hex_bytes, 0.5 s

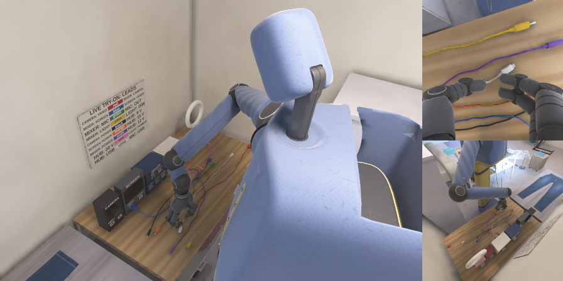R -83 1197 921, 0 100 2, -76 2 -65, 22, tips 0 -23 159, 15 22 160, -15 22 160. Base. Camera 1234, 3 61 79, 100 -4 0

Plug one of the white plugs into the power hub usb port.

8208257F780B7CF380DA2800800800800800800800800800800800800
